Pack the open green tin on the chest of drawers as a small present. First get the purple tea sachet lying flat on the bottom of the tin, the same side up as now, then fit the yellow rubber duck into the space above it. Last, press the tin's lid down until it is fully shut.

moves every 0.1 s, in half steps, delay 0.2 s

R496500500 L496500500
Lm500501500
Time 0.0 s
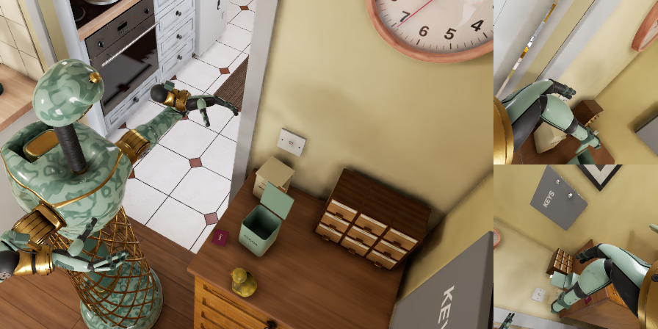C552 R446705353565495576574527439081t513490603i518589604m503590605e359738325 L505705451561505421421499439080t513510603i518411604m503411605e469748501

Li498500500m500516499
Li496500500m500537488
Li496500500m501548468
Li497500500m502538462
Lm502518471
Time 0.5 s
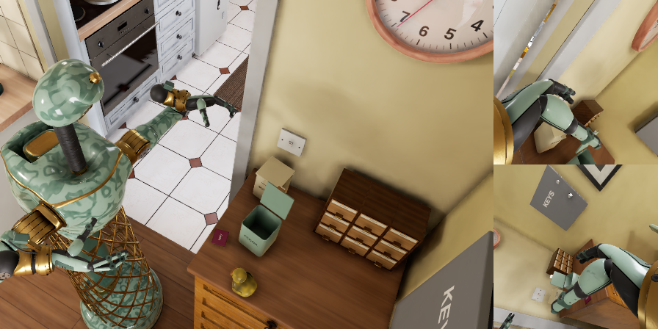C552 R446705353565495576574527439081t513490603i518589604m503590605e359738326 L504705451561505421421499439074t513510603i515411604m503436600e469748501

hold
Lm500502494
Lt500499500m500500496
L488496503498502498500t500491501i499508501m500500497
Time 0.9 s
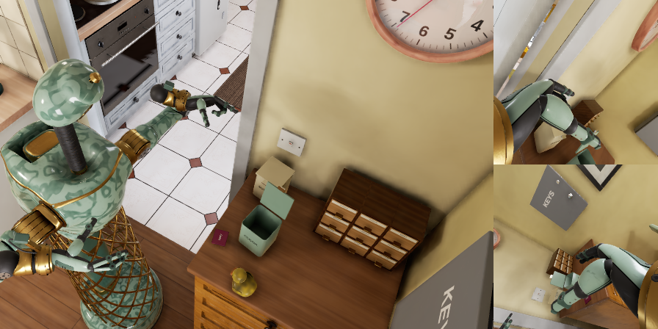C552 R446705353565495576574527439081t513490603i518589604m503590605e359738326 L505705451561505421421499439061t513510603i513411604m505463566e469748501

L475492509493508495500t500488501i499511501
L455486515487514489500t500487501i500513501
R498500502 L436482522480518488500t500493501i500506501m500500499
L420484526476522487500t500480500i501520500m500500497
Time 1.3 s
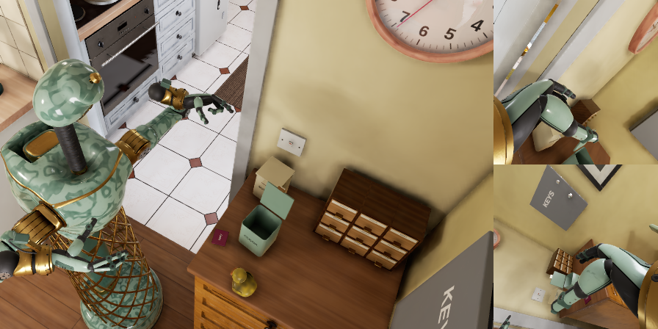C552 R446705352565495576574527439081t513490603i518589604m503590605e359738326 L499703452556498417417499444044t513500604i513422605m505463563e469751501

L413490526474524487500t500494500i500506500m500500499
L409496529472524487500t501481498i501519498m500500498
L405504531470522487500t500507499i500492499m500500502
L401512532470520487500
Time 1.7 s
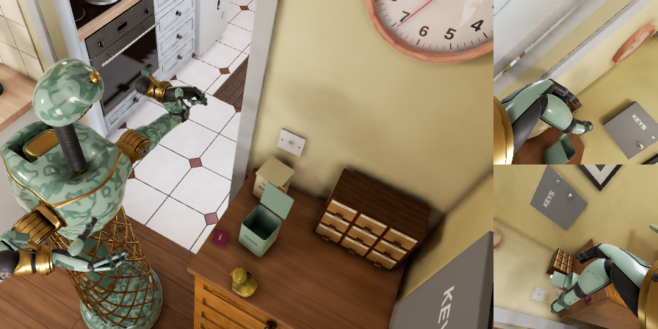C552 R446705353565495576574527439081t513490603i518589604m503590605e359738325 L484700457543480412410498456026t513488605i513434606m505463561e468755501

L399518534470518487500
L402528538470514485500e496494502
L404538540470512483500e487500508
L412544539473510479500e481510506
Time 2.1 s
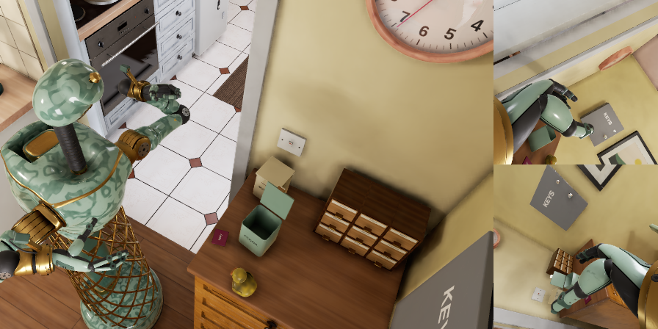C552 R446705353565495576574527439081t513490603i518589604m503590605e359738325 L462702464528456415405499469035t513494604i513427605m505463563e469757500

L422548539477506475500e484528502
L438548536480502470500e487552489
L457542529482498468500e499566474
L477532523486496465500e520552463
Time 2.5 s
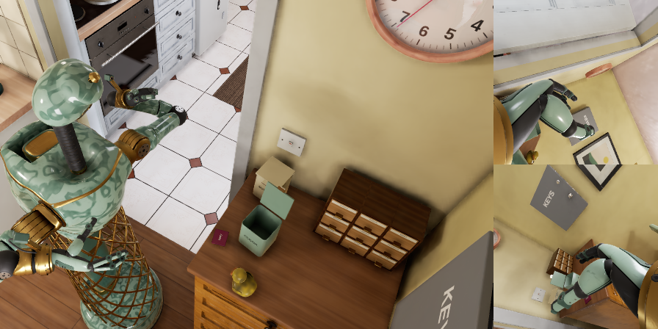C552 R445705353565495576574527439081t513490603i518589604m503590605e359738325 L444712473515436424404510473037t513495604i513427605m505463563e466759501

L490524517490496463500
L501516512490496463500
L509510511490498463500
L515506508490500463500
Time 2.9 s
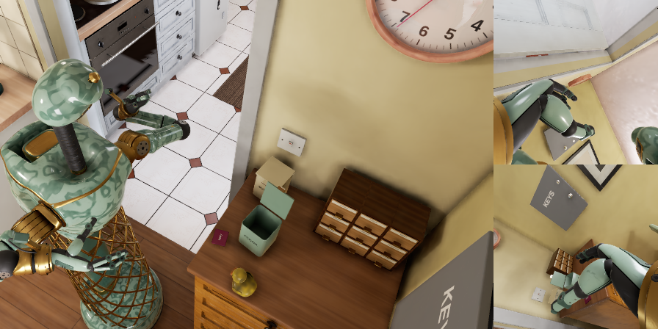C552 R445704353565495576574527439081t513490603i518589604m503590605e359738325 L439718478498427432411532468037t513495604i513427605m505463563e470770494

L519502506490500463500
L523498505488500465500
L529498503486502465500
L532498500482506468500
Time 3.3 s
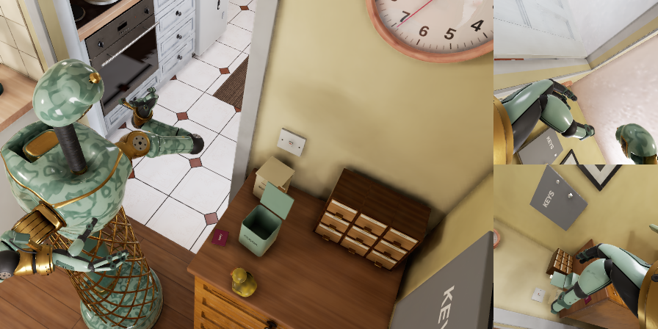C552 R446705353565495576574527439081t513490603i518589604m503590605e359738325 L443719480475425439424555464037t513495604i513427605m505463563e486769474

L536496496480508468500
L539498493479512472500
L543500491475514477500
L543502487472516481500
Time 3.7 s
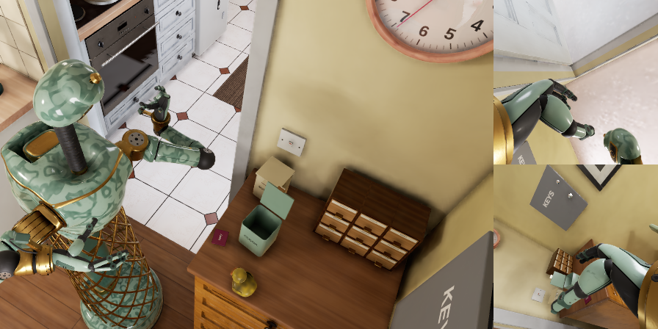C552 R446705353565495576574527439081t513490603i518589604m503590605e359738325 L451718479453426452437566460037t513495604i513427605m505463563e494759451

L541506485470518485500
L540508483471520489500
L540510483469520494500
L538512481469520496500
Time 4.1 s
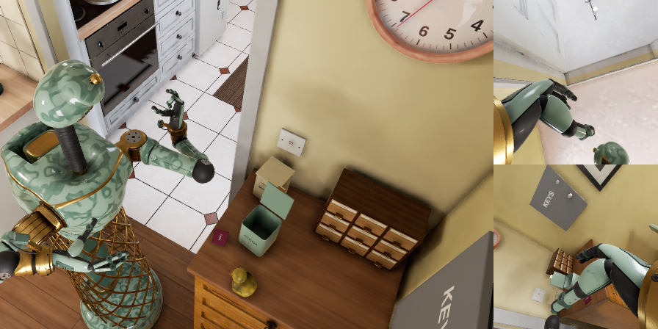C552 R446705352565495576574527439081t513490603i518589604m503590605e359738326 L460719477440425473440565454037t513495604i513427605m505463563e493748434

L536514482469520496500
L534514482468520498500
L532514482468520500500
L530516480468520500500
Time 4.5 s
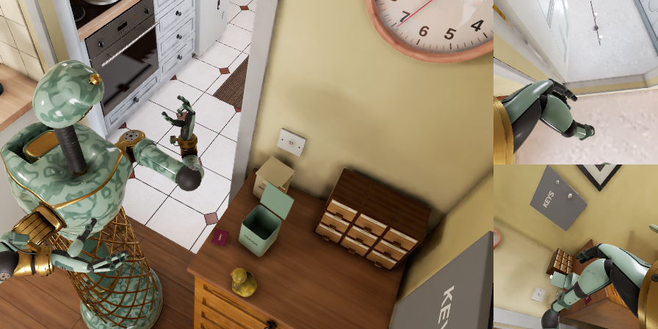C552 R446705352565494576574527439081t513490603i518589604m503590605e359738326 L469722473435425505434554449037t513495604i513427605m505463563e481733415

L528516481468520500500
L526516483468520500500e461452491
L524516483468520500500e473442509
L524516483468520500500e478440519
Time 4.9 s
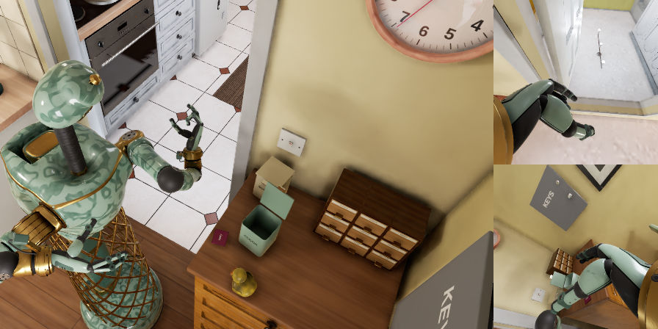C552 R445705352565494576574527439081t513490603i518589604m503590605e359738326 L475725469437428530427543448037t513495604i513427605m505463563e472726410

L522514483468520502500e478448521
L520514482468518502500e481454522
L518514480468518500500e483460524
L518514482468518500500
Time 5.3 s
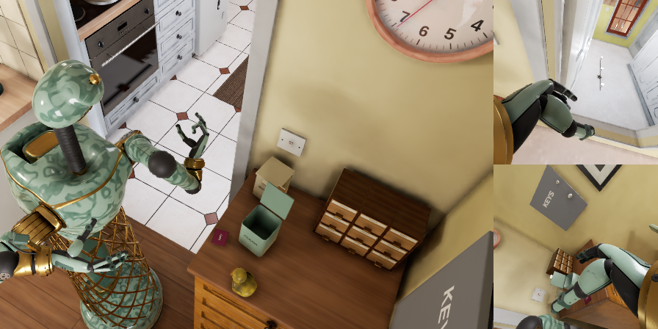C552 R446705352565494576574527439081t513490603i518589604m503590605e359738326 L481729464445441558418528451037t513495604i513427605m505463563e465711414

L518514482468518500500e480470516
L516514482466518500500e482470520
L514514484466518500500
L514512484466516500500
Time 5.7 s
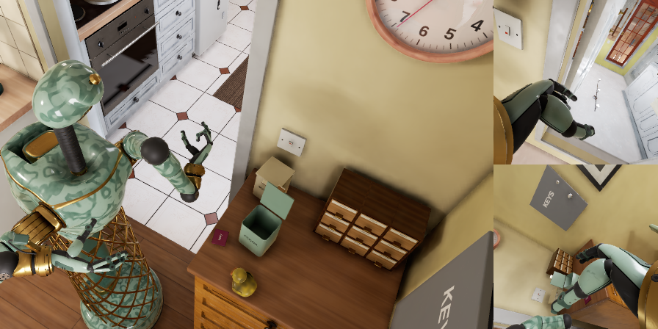C552 R445705352565494576574527439081t513490603i518589604m503590605e359738326 L485732460453456576412518456037t513495604i513427605m505463563e462705417

L512512482466516502500
L512512482466516502500
L510512485466516500500
L510510485466516500500
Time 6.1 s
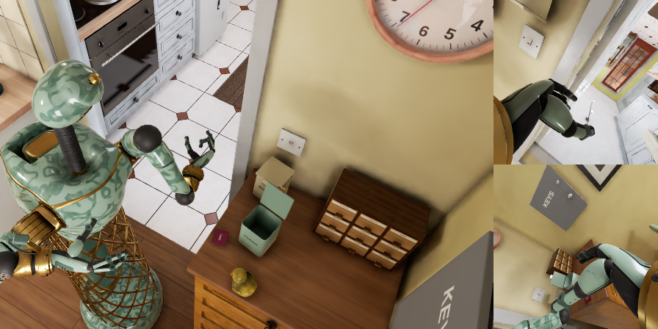C552 R445705352565494576574527439081t513490603i518589604m503590605e359738326 L489735456465480592406505466037t513495604i513427605m505463563e456698424

L508510485464514500500
L508510485464514500500
L508510485464514500500
L506510483464514500500
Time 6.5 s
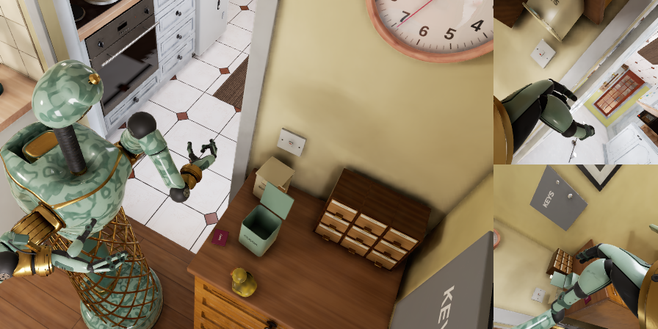C552 R445705352565494576574527439081t513490603i518589604m503590605e359738326 L491738452475503597403498475037t513495604i513427605m505463563e453694429

L506510483464514500500e501488542
L504510485464512502500e501490544
L505508487464512502500e505492546
L504506485464512500500e525496559
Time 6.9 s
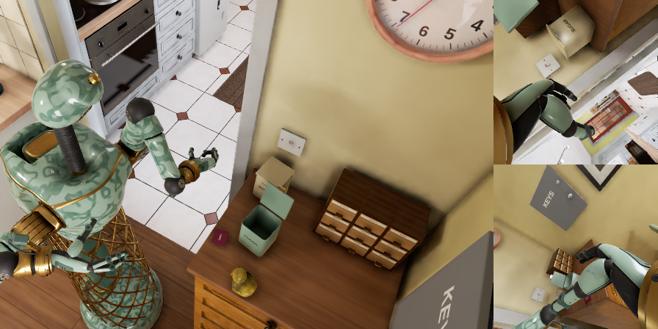C552 R445705352565494576574527439081t513490603i518589604m503590605e359738326 L493741448485529594401493487037t513495604i513427605m505463563e451691437

L502508486464510500500e542504567
L502508486464510502500e544512567
L502506486464510502500e540518562
L502506484462510502500e535520556
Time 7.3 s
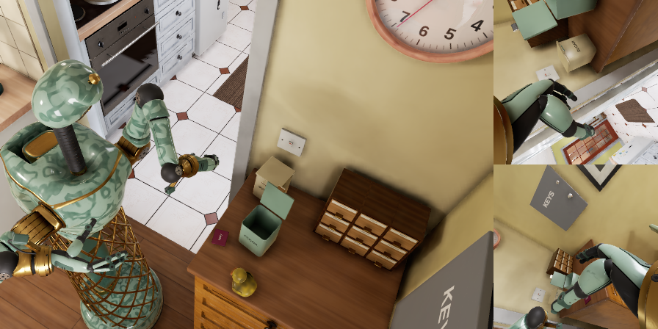C552 R445705352565494576574527439081t513490603i518589604m503590605e359738325 L494743443493557582401489499037t513495604i513427605m505463563e458691455

L500506484462508502500e532522553
L498504484464508502500e530524547
L498502482464508502500e525526543
L498502482464506502500e523526540
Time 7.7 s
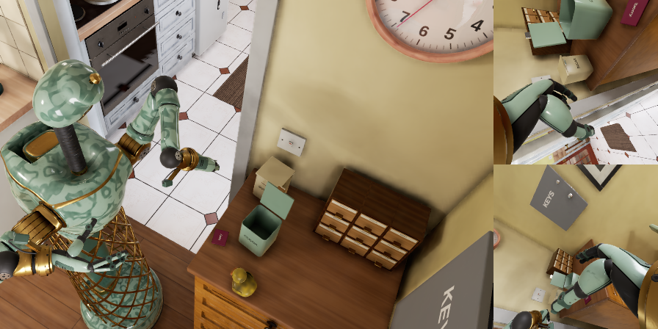C552 R446705352565494576574527439081t513490603i518589604m503590605e359738326 L495745438496575566401488508037t513495604i513427605m505463563e463694464

L498502484464506502500e518526536
L498502486472506501500e513522529
L499500490480504500500e510516517
L497500494488502499500
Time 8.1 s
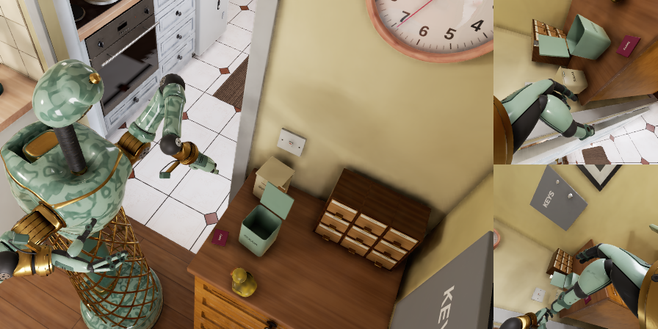C552 R446705352565495576574527439081t513490603i518589604m503590605e359738326 L494746433498591542402490517037t513495604i513427605m505463563e468701475

hold
hold
hold
hold
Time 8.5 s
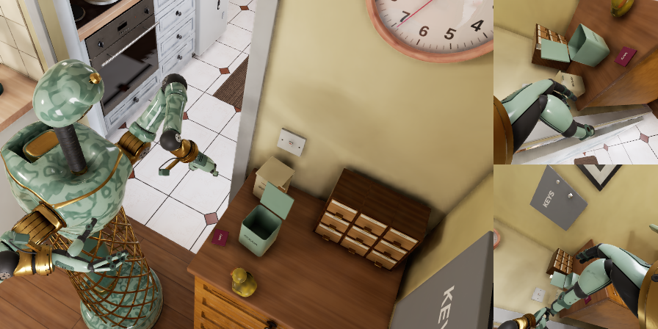C552 R446705352565495576574527439081t513490603i518589604m503590605e359738326 L494746432499593537402491518037t513495604i513427605m505463563e468702476

hold
L499502506
hold
hold
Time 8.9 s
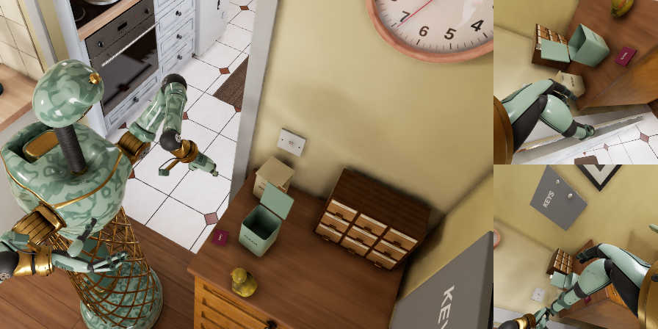C552 R446705352565494576574527439081t513490603i518589604m503590605e359738326 L494746432499593537402491518037t513495604i513427605m505463563e468702476

hold
L505510489494500501500e517508492
L513522472490500501500e534516484
L523538453484502500500e545522473
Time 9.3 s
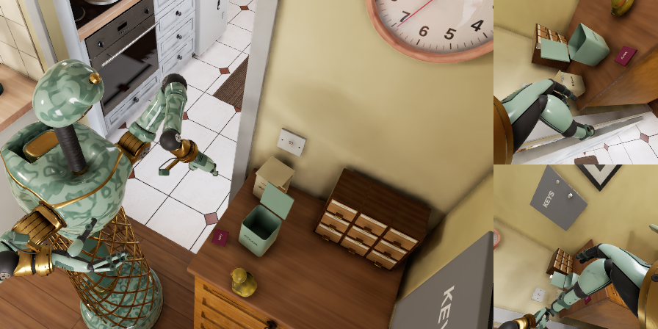C552 R446705352565494576574527439081t513490603i518589604m503590605e359738326 L494746432499593537402492518037t513495604i513427605m505463563e468702477

L531548436478502499500e542522467
L534554428474502499500
L533558426472502499500
L533560426471502497500
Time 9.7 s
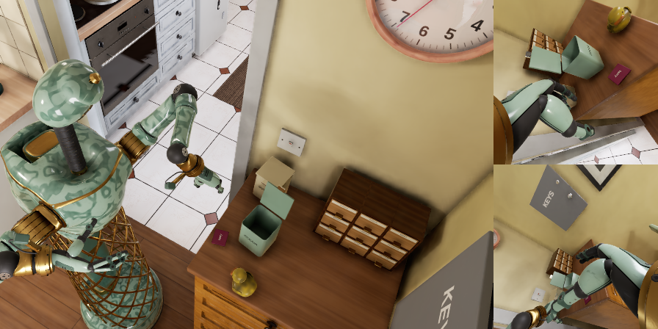C552 R446705352565495576574527439081t513490603i518589604m503590605e359738326 L500755419499597524402494520037t513495604i513427605m505463563e477706471

L532562428471502497500
L525568443478502499500
L519572459484502498500
L510560479
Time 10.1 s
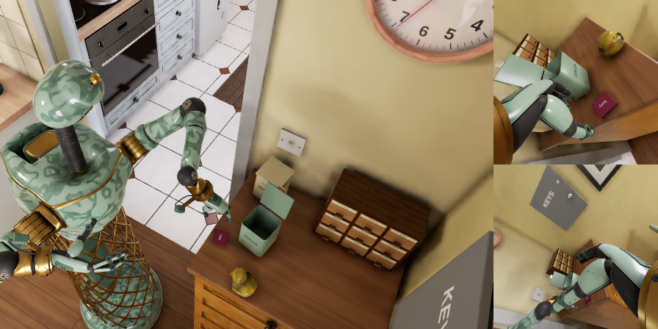C552 R445705352565494576574527439081t513490603i518589604m503590605e359738326 L508771401499600504402498522037t513495604i513427605m505463563e485712460

L504544496
L500524502
hold
hold
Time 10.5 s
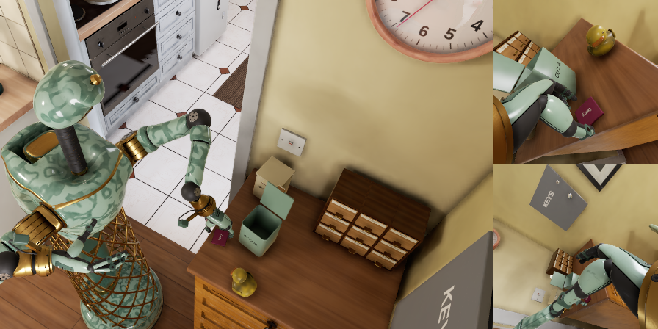C552 R446705352565494576574527439081t513490603i518589604m503590605e359738326 L510780398500600500403500522037t513495604i513427605m505463563e488715456

hold
hold
hold
L500502502t500499500i500501500
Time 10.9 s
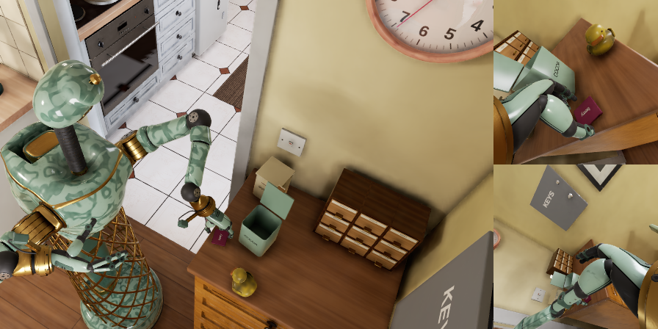C552 R445705352565494576574527439081t513490603i518589604m503590605e359738326 L509780398500600500403500522037t513495604i513427605m505463563e488715456

L500506502
L502508502
L502508502
L500510502
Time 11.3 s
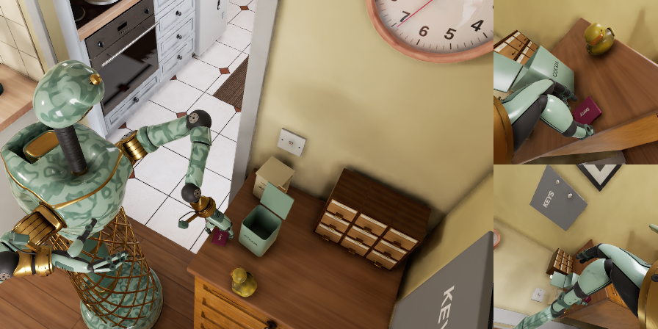C552 R446705352565494576574527439081t513490603i518589604m503590605e359738326 L510781397500600500403500522036t513494604i513427605m505463563e488716455

L500510504
L498496504
hold
hold
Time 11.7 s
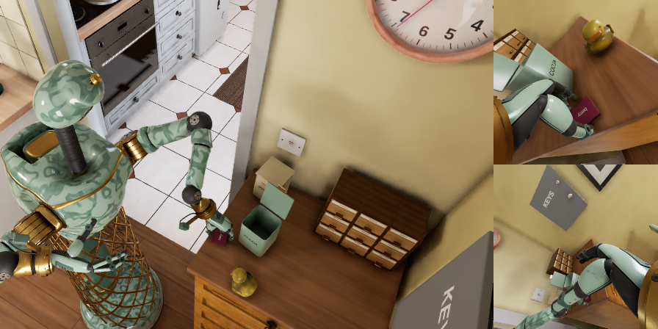C552 R446705352565494576574527439081t513490603i518589604m503590605e359738326 L510783397500600500403500522036t513494604i513427605m505463563e488717455

hold
hold
hold
L500502502
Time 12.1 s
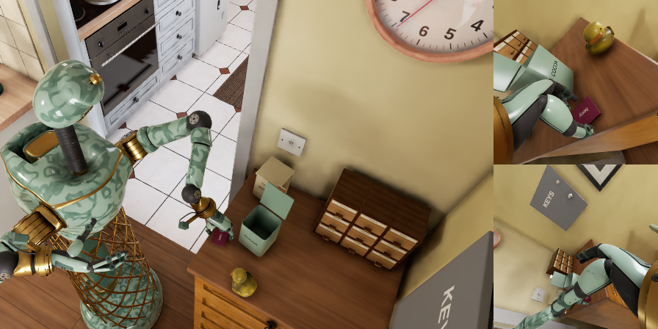C552 R445705352565494576574527439081t513490603i518589604m503590605e359738326 L510782397500600500403500522036t513494604i513427605m505463563e488716455

L500504502
L498506504
L498508504
L498508504
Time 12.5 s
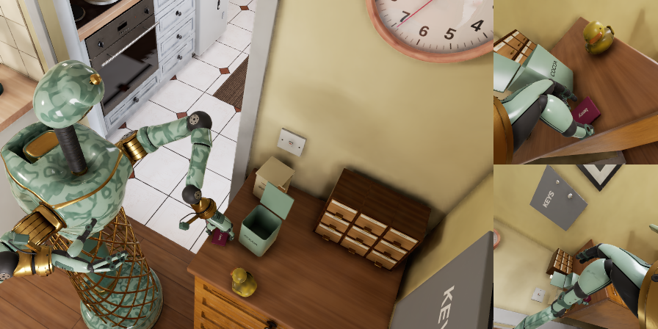C552 R446705352565494576574527439081t513490603i518589604m503590605e359738326 L510783397500600500403500522036t513494604i513427605m505463563e488716455

L498508504
L498508502
L500508502
L500508504
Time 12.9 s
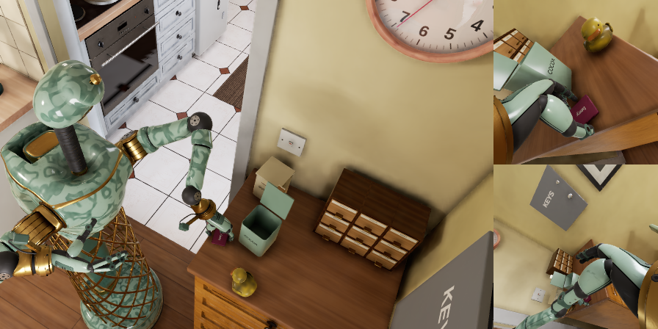C552 R446705352565494576574527439081t513490603i518589604m503590605e359738326 L510784397500600500403500522036t513494604i513427605m505463563e489717454

L500500502
L500500502t500500501
hold
hold
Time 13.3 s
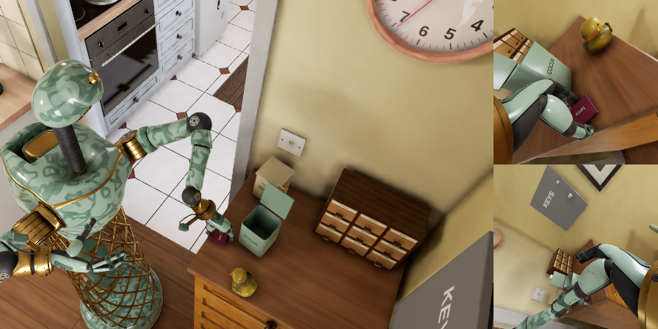C552 R445705352565494576574527439081t513490603i518589604m503590605e359738326 L510784397500600500403500522036t513494604i513427605m505463563e489717454

hold
hold
hold
L499500506t500500499
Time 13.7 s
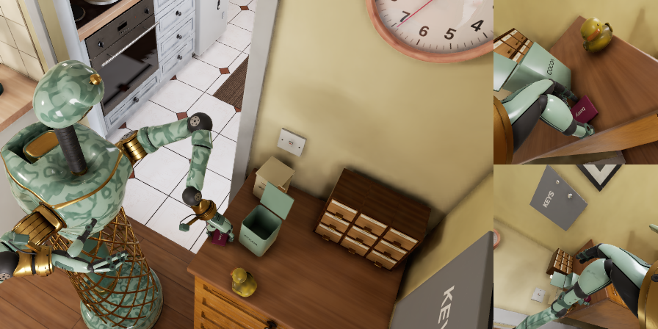C552 R446705352565494576574527439081t513490603i518589604m503590605e359738326 L510784397500600500403500522035t513494605i513428605m505463563e489717454

hold
hold
hold
L498500502t500495500i500505500
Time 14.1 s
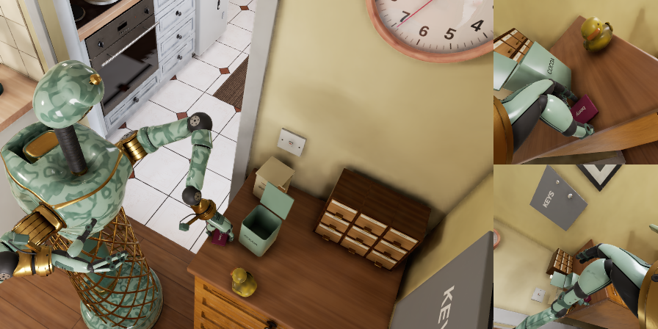C552 R446705352565494576574527439081t513490603i518589604m503590605e359738326 L510784397500600500403500522035t513493604i513428605m505463563e489717454

Lt500494500i500506500
Lt500498500i500502500
Lt500498500i500501500m500500499
Lt500498500i500502500
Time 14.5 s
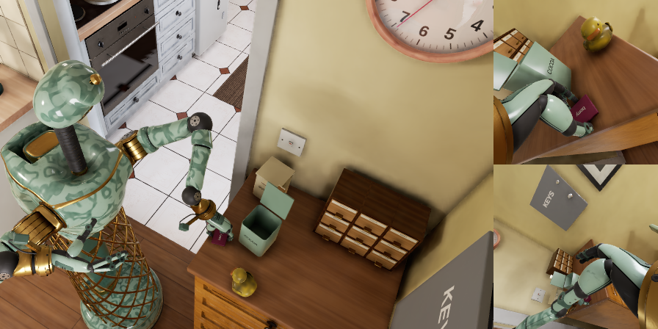C552 R446705352565494576574527439081t513490603i518589604m503590605e359738326 L510784397500600500403500522029t513490604i513432605m505463563e489717454

Lt500499500
hold
Lm500500499
Lt500499500i500501500
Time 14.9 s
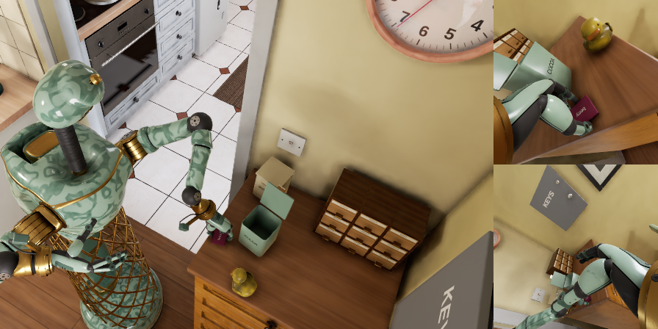C552 R446705352565494576574527439081t513490603i518589604m503590605e359738326 L510784397500600500403500522027t513489604i513433605m505463562e489717454

hold
L498496504i500501500
L498490504
L498486504i500501500
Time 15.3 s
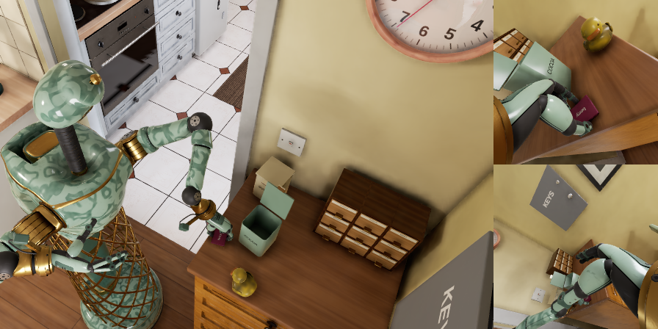C552 R446705352565494576574527439081t513490603i518589604m503590605e359738326 L510784397500600500403500522027t513488604i513434605m505463561e489717454

L498484502
L500474502500496502500i500501500
L500462502500494502500t500499500
L500444498500492504500i500501500
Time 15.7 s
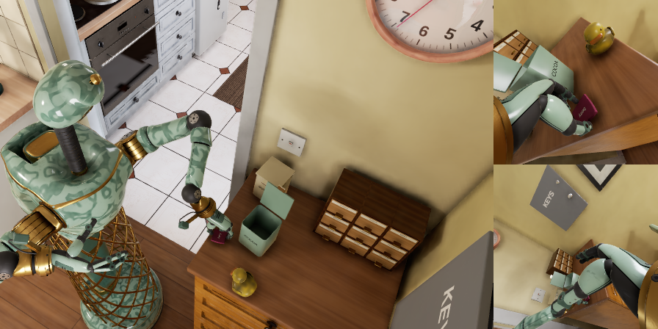C552 R446705352565494576574527439081t513490603i518589604m503590605e359738326 L510780397500600500402500521026t513488604i513435605m505463561e488715455

L499428492500490504500
L501418488500488504500
L502416484498486504500
L512416484498486504500
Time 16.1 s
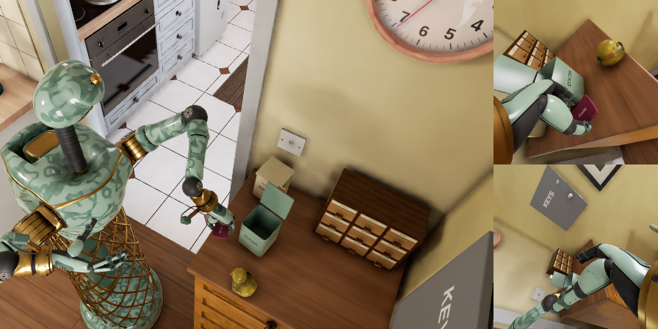C552 R446705352565494576574527439081t513490603i518589604m503590605e359738326 L510768396497600501401497515025t513488604i513435605m505463561e485711455

L525418489501486506500
L546432497501488506500
L567450504500488504500
L580474515500486502500
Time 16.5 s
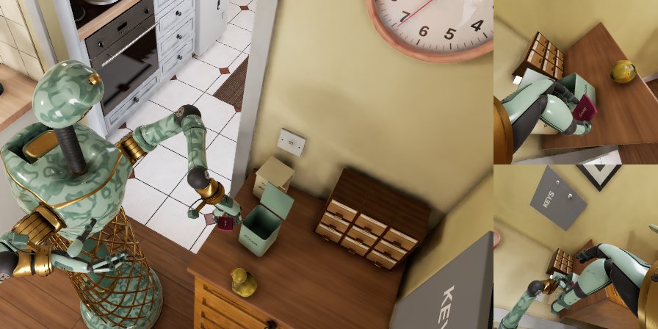C552 R445705352565494576574527439081t513490603i518589604m503590605e359738326 L514749392493600500400493505025t513487604i513435605m505463561e481706450

L583492522500486502500
L575504523500488502500
L563512521500490502500
L542516517500492500500
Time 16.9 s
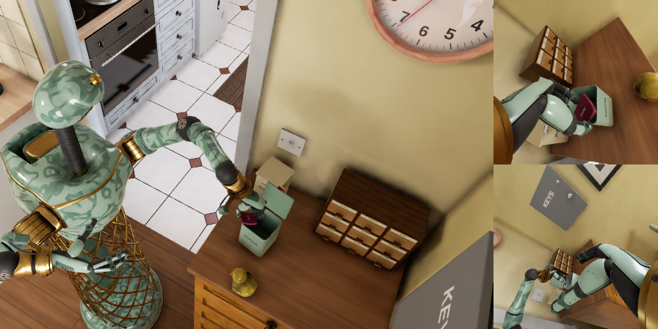C552 R446705352565495576574527439081t513490603i518589604m503590605e359738326 L531744394489599500401489495025t513487604i513435605m505463561e482709442

L524516513500494498500
L509510509
hold
hold
